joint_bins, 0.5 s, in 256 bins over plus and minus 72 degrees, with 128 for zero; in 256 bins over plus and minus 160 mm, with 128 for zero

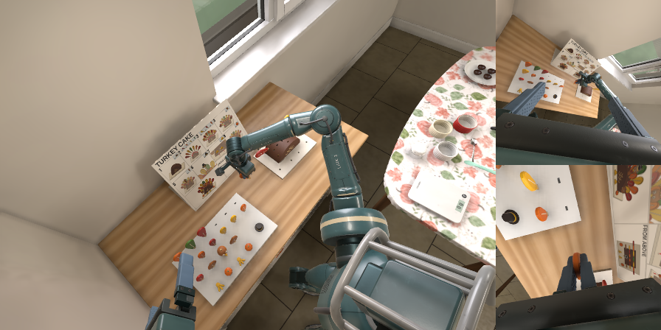R joints -20 119 3 99 -64 70 139, 397 -474 160, -3 -2 -100, 77 -64 -1, 8. L joints 129 8 -55 44 -67 95 -144, 449 -24 651, 22 -74 -63, -51 -64 57, 110. Torso joints 378. Base. Camera 284 -4 1114, 9 -47 -88, -100 -4 -8

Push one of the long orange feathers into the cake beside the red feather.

131 130 106 111 112 139 111 14 128 128 128 128 128 128 128 255 128 128 128 128
